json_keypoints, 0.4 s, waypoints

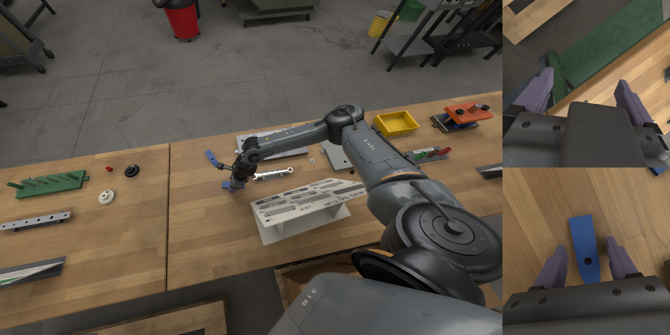R 488 -168 23, 24 25 -94, 71 -70 0, 58. L 314 474 120, 27 22 -94, 91 28 32, 94. Base. Head -41 63. Camera 207 -42 777, 34 -30 -89, -66 -75 0
{"right": {"points": [459.6, -198.1, 135.1, 460.7, -140.9, 22.7, 516.2, -195.3, 22.4]}, "left": {"points": [281.9, 447.7, 232.7, 365.4, 489.8, 138.3, 262.2, 458.1, 101.7]}, "base": [0.0, 0.0, 0.000], "head": [-0.722, 1.099]}

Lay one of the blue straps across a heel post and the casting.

{"right": {"points": [460.4, -197.2, 130.4, 474.9, -152.9, 18.0, 503.9, -181.4, 17.8]}, "left": {"points": [282.2, 447.9, 232.9, 365.7, 490.0, 138.5, 262.5, 458.3, 101.9]}, "head": [-0.720, 1.100]}
